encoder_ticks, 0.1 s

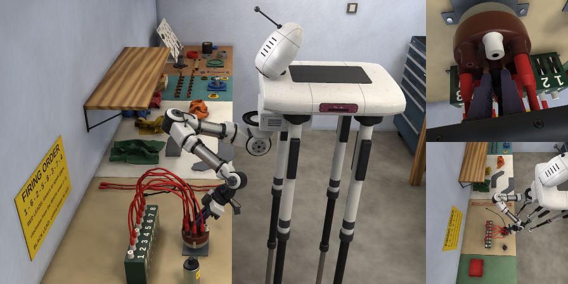R joints -6 109 -97 139 68 -99 135, 467 331 129, 64 12 -76, -18 98 0, 12. Torso joints 667. Base. Camera 344 1630 1202, 4 -87 -49, -100 -5 0
1983,3286,944,3630,2827,917,3581,12,667,0,0,2048

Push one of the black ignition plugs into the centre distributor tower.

1989,3286,948,3631,2831,922,3574,22,665,0,0,2048
